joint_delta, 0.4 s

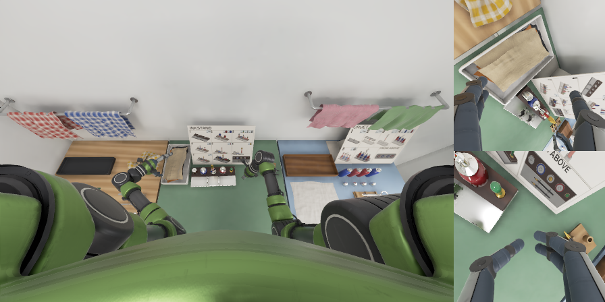R joints -6 -7 92 30 -98 49, 413 -134 104, 23 1 -97, 68 -72 16, 16, tips 0 -17 145, 12 16 147, -12 16 146. L joints 51 -7 93 74 -87 83, 435 369 187, 47 -32 -83, 64 -53 56, 126, tips 0 75 145, 12 -74 147, -12 -74 147. Torso joints 833. Base. Head 0 63. Camera 96 1 1019, 46 0 -89, 0 -100 0

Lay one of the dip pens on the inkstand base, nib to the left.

R597551411367413244501t500500500i500500500m500500500 L499500500500501500500t500500500i500501500m500500500 B500500500
